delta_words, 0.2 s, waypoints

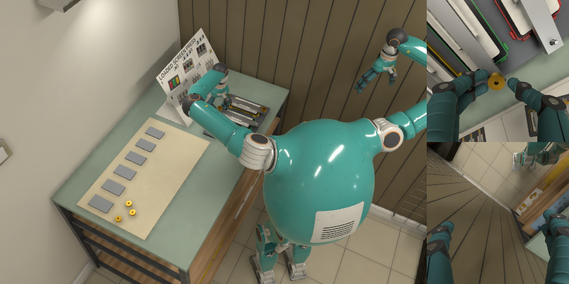R 666 1109 1167, 0 100 0, -97 0 -23, 126, tips 0 -75 146, 12 74 147, -12 74 147. L 35 1400 1317, 1 100 0, -92 1 -40, 28, tips 0 23 145, 12 -22 147, -12 -22 146. Base. Camera 2262, 0 79 62, 100 0 0

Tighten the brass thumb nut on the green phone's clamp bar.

R right 0 L near 1 ccw 22 close 1t500500500i500500500m500500500
